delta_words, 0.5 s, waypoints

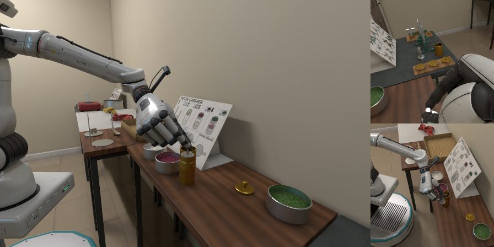R 6 185 508, 67 74 0, 0 0 -100, 0, tips 21 50 176, 23 79 178, 9 62 94, -14 58 83, -30 58 75. Camera 1145, 1 24 97, 100 -3 0

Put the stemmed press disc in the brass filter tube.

R right 1 up 13 away 50 cw 8t501510497i502490496m500501495r499503497l500502497
